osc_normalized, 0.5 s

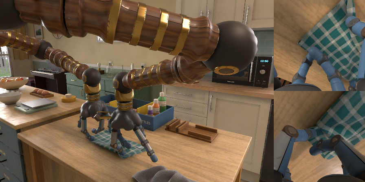R 486 -188 18, 2 0 -100, 100 -7 2, 113, tips 0 -23 178, -17 0 150, 0 110 179, -146 0 158. L 496 8 18, 2 0 -100, 100 -7 3, 92, tips 0 89 182, 139 0 161, 0 -22 178, 17 0 149. Base. Camera -70 -678 437, 77 60 -23, 61 -79 0

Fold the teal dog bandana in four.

[0.000, 0.000, 0.000, 0.000, 0.000, 0.000, -0.18, 0.000, 0.000, 0.000, 0.000, 0.000, 0.000, 0.000, 0.000, 0.000, 0.000, 0.000, 0.000, 0.000, 0.000, 0.000, 0.000, 0.000, 0.000, -0.12, 0.000, 0.072, -0.007, 0.000, 0.000, 0.000, 0.000, 0.000, 0.000, 0.000, 0.000, 0.000, 0.000, 0.000, 0.000]
